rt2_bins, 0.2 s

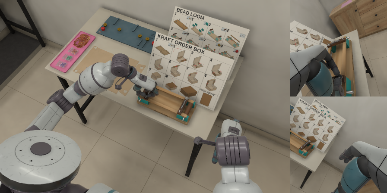R 545 -479 1126, 0 2 -100, 100 0 0, 119, tips 21 -14 152, 30 130 154, 6 130 155. L 732 -54 886, 1 0 -100, -38 92 -1, 0, tips 24 -42 133, 27 -71 135, 9 -55 83. Base. Camera 99 -442 2068, 45 28 -85, 47 -88 -5

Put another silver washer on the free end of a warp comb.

0 128 128 128 128 128 128 0 128 128 128 128 128 128 128 128 128 128 128 127 128 128 128 255 128 128 128 128 128 128 128 128 128 128 128 128
